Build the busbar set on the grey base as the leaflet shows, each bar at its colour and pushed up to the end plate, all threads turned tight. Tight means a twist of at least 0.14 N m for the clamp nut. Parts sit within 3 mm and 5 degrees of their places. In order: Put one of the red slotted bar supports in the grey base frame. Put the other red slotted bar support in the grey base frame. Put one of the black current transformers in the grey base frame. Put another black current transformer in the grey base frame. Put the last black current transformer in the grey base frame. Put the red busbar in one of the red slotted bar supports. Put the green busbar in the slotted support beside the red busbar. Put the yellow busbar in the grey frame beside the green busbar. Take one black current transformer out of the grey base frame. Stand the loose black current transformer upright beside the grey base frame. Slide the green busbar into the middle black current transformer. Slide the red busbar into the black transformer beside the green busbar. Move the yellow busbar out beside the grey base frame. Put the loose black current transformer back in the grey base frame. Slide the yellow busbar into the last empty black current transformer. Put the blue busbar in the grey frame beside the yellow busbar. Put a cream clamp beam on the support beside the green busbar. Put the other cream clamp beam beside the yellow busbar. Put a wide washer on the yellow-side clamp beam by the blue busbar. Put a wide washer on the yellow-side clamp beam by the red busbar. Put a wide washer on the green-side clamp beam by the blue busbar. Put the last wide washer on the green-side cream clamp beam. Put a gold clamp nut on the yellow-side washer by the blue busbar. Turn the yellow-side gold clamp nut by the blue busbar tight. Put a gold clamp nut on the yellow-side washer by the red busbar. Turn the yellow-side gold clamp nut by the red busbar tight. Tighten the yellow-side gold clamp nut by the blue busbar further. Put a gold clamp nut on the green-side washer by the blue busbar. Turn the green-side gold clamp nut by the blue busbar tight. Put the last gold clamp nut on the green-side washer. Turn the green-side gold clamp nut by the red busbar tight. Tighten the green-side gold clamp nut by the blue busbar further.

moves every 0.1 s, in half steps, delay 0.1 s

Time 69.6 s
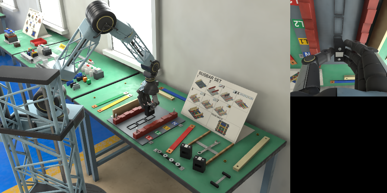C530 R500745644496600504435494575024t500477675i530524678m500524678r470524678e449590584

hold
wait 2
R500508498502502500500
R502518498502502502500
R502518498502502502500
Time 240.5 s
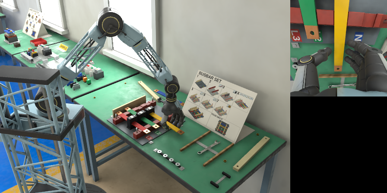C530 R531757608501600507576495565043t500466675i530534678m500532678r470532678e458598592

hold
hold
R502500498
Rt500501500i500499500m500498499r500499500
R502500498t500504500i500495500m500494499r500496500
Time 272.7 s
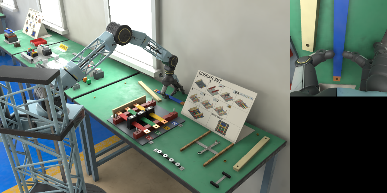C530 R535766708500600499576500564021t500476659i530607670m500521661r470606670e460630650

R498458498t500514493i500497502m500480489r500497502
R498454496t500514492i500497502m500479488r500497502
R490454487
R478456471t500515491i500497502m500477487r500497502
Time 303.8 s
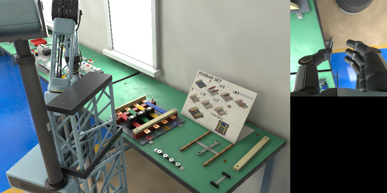C530 R393731652496600500414497449041t500467676i530531678m500531678r470532678e417579574

B469502418
B467503415
B466503413
R502500498 B466504411
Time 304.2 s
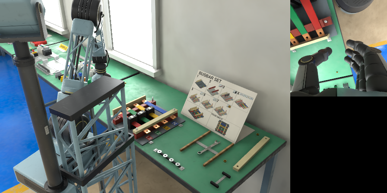C530 R441731646496600501404497471041t500467676i530531678m500531678r470532678e448579563

B465504412
B465504414
B465504416
B465504417
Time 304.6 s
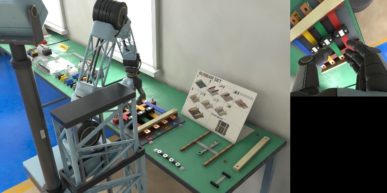C530 R480731631496600502400497492041t500467676i530531678m500531678r470532678e467579551

B466504420
B468504424
B469504429
B471503435
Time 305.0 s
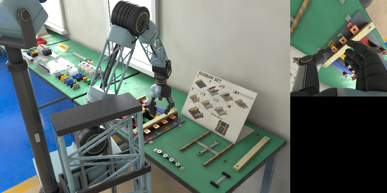C530 R520731604497600503401497516041t500467676i530531678m500531678r470532678e487579530

R498500500 B473503441
B475503446
B478503452
B481502459
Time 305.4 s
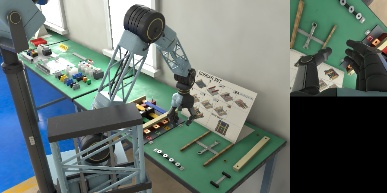C530 R545731577497600503406497534041t500467676i530531678m500531678r470532678e500579510

B484502465
R498500502 B487502471
B490502477
B493502484
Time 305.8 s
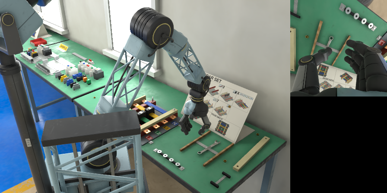C530 R558731559498600503410497544041t500467676i530531678m500531678r470532678e505579498

R498500502 B497502491
hold
hold
hold
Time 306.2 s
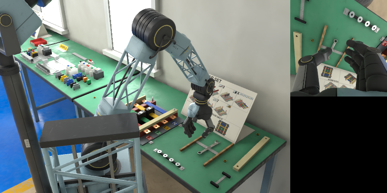C530 R560731555498600504412497547041t500467676i530531678m500531678r470532678e506579494

hold
hold
hold
R520504497500502500500 B500500500
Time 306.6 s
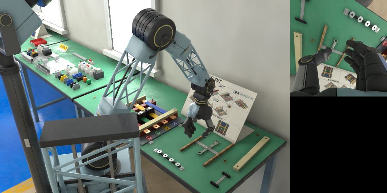C530 R561731554498600503412497547041t500467676i530531678m500531678r470532678e506579494

R544510496500506500500
R568518495500508502500
R584520495500510502500
R594522492500512502500
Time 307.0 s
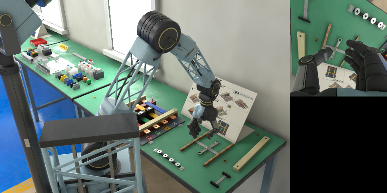C530 R571734554497600504414496551041t500467676i530531678m500531678r470532678e516584495

R596524492500514500500
R598524491500514500500
R598524493500512500500
R598524491500512500500
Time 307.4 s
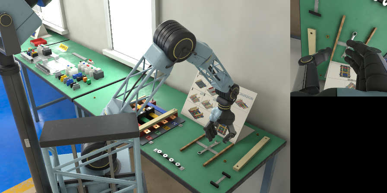C530 R592739552496600504420495559041t500467676i530531678m500531678r470532678e529594496

R598524491502512500500
R598522491502512500500
R598524491500512500500
R590522494500512500500
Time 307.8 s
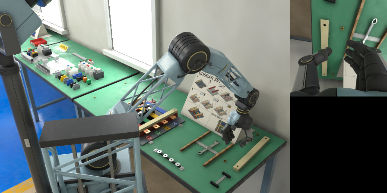C530 R614744550495600505425493566041t500467676i530531678m500531678r470532678e542606496

R578522496500512500500
R556522495
R532524498500504498500
R512516498
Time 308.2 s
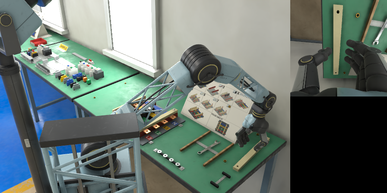C530 R628748548494600505430493571041t500467676i530531678m500531678r470532678e548615498

hold
hold
R500498500
hold
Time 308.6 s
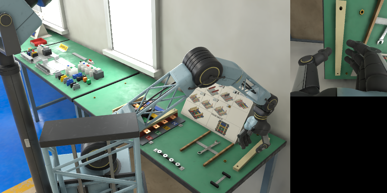C530 R629750548495600505430493571041t500467676i530531678m500531678r470532678e549616498

hold
hold
R496516502
R497534506
R497544506502498500500
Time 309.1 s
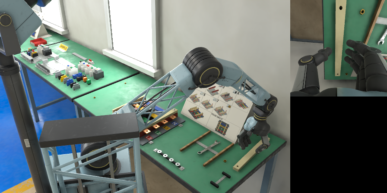C530 R629753549495600505430493571041t500467676i530531678m500531678r470532678e550617498

R499542504t500502500i500499500m500499500r500498500
R498538500500500500500t500505500i500495500m500495500r500495500
R498532500t500509500i500492500m500492500r500491500
R498516500t500511500i500489500m500489500r500489500
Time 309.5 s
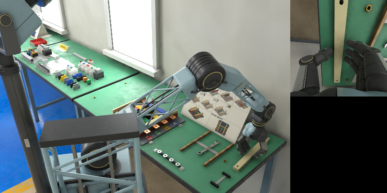C530 R629762549495600505430493571035t500470676i530529678m500529678r470529678e553622499

Rt500503500i500499500m500499500r500499500
Rt500509496i500497498m500497498r500496498
R500502500t500518492i500493497m500492497r500492496
Rt500523490i500488496m500488496r500488496
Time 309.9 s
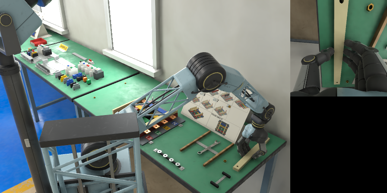C530 R629763549495600505430493571025t500476675i530524677m500524677r470524678e553623500

Rr500488496
Rt500522491i500488496m500488496r500487496
hold
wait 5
R500480500
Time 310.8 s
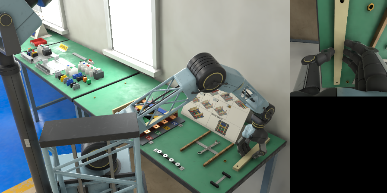C530 R629763549495600505430493571024t500476675i530524677m500524677r470524677e553623500

R498462500
R496450499
R490448497
R475446493500502500500
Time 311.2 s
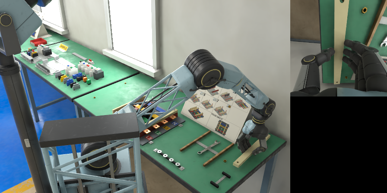C530 R628756549495600505430493571024t500476675i530524677m500524677r470524678e551619499

R458442487
R437438482500504500500
R423436482500506500500
R412440489e434428476
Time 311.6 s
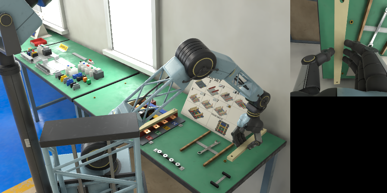C530 R615742546496600505432493573024t500476675i530524677m500524677r470524678e539603495

R407446498500504502500e433434482
R403458511500504502500e433442497
R400468525
R400480537500502500500
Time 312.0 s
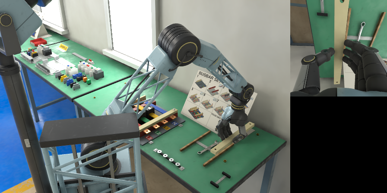C530 R597733547496600506434493575024t500476675i530524677m500524677r470524678e528593493

R405488547
R406496555500502502500
R411500560
R414504564
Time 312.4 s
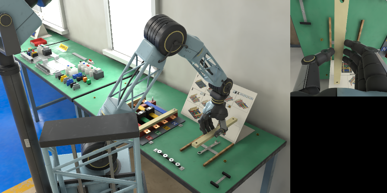C530 R577732558496600506435493576024t500476675i530524677m500524677r470524678e516585498

R416506567
R418506569
R420506571
R420506571
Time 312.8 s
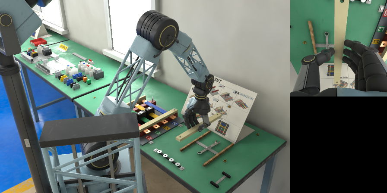C530 R557734575496600505435493576024t500476675i530524677m500524677r470524678e509583507

R420506571
R423504573
R423502575
R421500575500498500500
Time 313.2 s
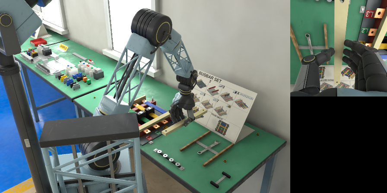C530 R542735589496600505435493576024t500476675i530524677m500524677r470524678e505583514

R421500573
R420498571
R420496571
R421494573
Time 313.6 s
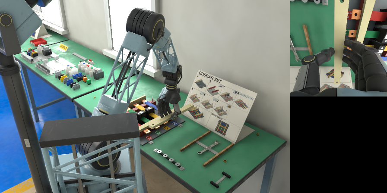C530 R526735605496600505434493575024t500476675i530524677m500524677r470524678e499584524

R421492573
R420492571e479510537
R420492569
R420494569
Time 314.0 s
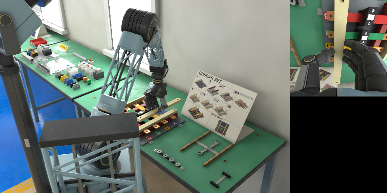C530 R506734622495600505434493575024t500476675i530524677m500524677r470524678e493587535

R419494571
R418494569
R418498567
R418502569
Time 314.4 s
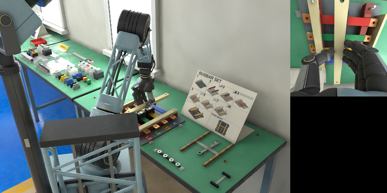C530 R489733638495600505434493575024t500476675i530524677m500524677r470524678e486590546

R420506569
R431520559
R446532547
R469538526
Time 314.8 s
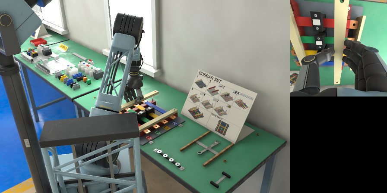C530 R475737649495600505434494575024t500476675i530524677m500524677r470524678e481595554

R489536509
R500520500
hold
hold
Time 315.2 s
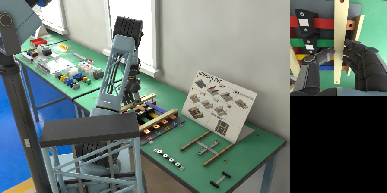C530 R472743652495600505434493575024t500476675i530524677m500524677r470524678e480600560

hold
R500498500
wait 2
R497498504502502498500
R495496509504504498500
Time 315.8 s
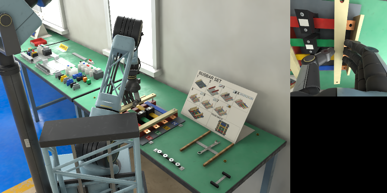C530 R472743652495600505434493575024t500476675i530524677m500524677r470524678e479600560

R495496507
hold
hold
hold
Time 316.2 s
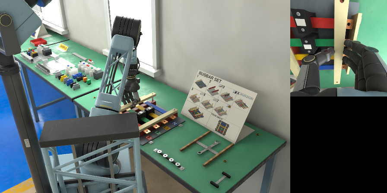C530 R472743653496600507436492576024t500476675i530524677m500524677r470524678e479599560

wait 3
R500500498500500498500
R500502498
R498504500
R500504500500498500500
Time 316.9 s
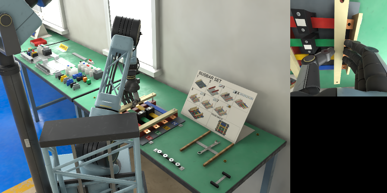C530 R472743653497600506436493576024t500476675i530524677m500524677r470524678e478600561

R500504500
R500504500
R500506500
R500506500
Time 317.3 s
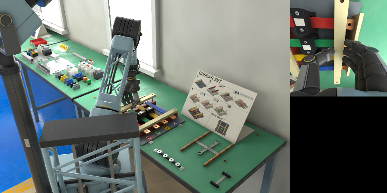C530 R472745653497600506435493576024t500476675i530524677m500524677r470524678e478601561

R500506498
R500506498
hold
R500500500
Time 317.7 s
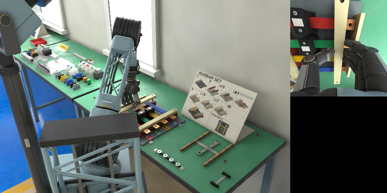C530 R472746653497600506435493576024t500476675i530524677m500524677r470524678e479601562

hold
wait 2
R500504500
R500510500
R500514500
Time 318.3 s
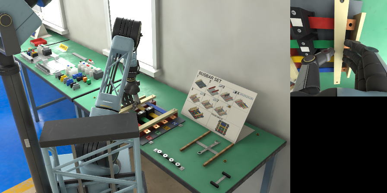C530 R472747653497600506435493576024t500476675i530524677m500524677r470524678e479602562

R500512498
R500512498
R502510500
R502506500
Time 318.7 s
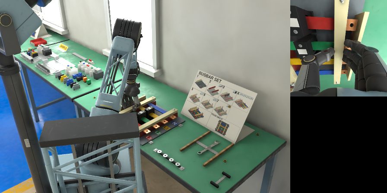C530 R472751653497600506435493576024t500476675i530524677m500524677r470524678e479603564

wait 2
R500500500t500516494i500491498m500491497r500490497
Rt500506498i500497499m500497499r500496499
Rt500499500i500501500m500501500r500501500
hold
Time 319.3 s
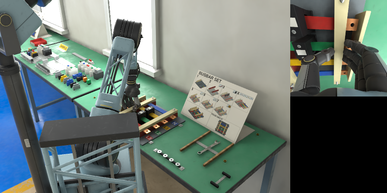C530 R472751653497600506435493576025t500476675i530524677m500524677r470524678e479604564

Ri500501500m500501500r500501500
Rt500500499i500501500m500501500r500501500
Rt500499500i500502500m500502500r500502500
hold
Rt500499500i500501500
Ri500499500m500499500
Rm500499500
Rt500499500
Rt500498500i500501500m500501500
R500496500
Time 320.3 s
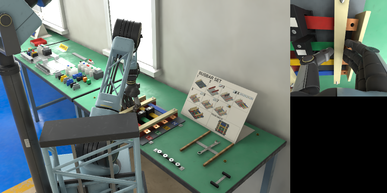C530 R472751653497600506435493576031t500472675i530526677m500526677r470527678e479604564

R500480500t500498501i500502501r500501500
R500462500
R500450500
R500446498m500501501
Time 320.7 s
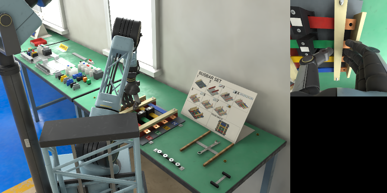C530 R472745653497600507435493576034t500470676i530528678m500527678r470528678e478600561

R498452500
R498460500
R500478502
hold
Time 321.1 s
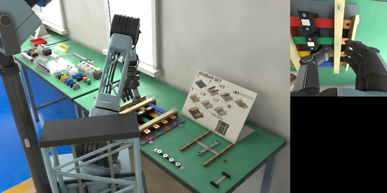C530 R472737653497600507435493576035t500470676i530528678m500528678r470528678e478597558

hold
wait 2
Rt500499500i500501500r500501500
Rt500491503i500514503m500509502r500513503
Rt500471506i500545503m500529505r500545504
